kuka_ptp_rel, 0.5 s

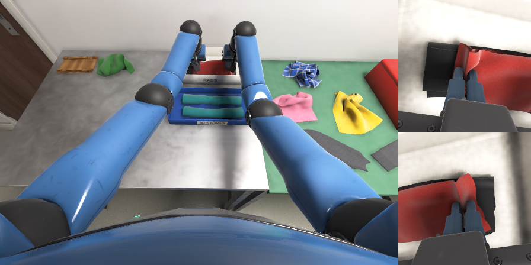R joints -5 54 53 3 -85 8, 792 -140 39, 37 8 -92, -2 -100 -10, 8. L joints -16 64 34 -2 -76 15, 797 13 39, 37 -7 -93, -4 -100 6, 7. Torso joints 554. Base. Head 0 60. Camera 97 0 613, 50 0 -87, 0 -100 0

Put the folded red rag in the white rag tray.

R: PTP_REL {A1 0.02, A2 0.55, A3 -1.98, A4 0.01, A5 1.40, A6 -0.09}
R: GRIP(7.8)
L: PTP_REL {A1 0.00, A2 1.33, A3 -3.56, A4 -0.45, A5 2.09, A6 0.05}
L: GRIP(6.3)
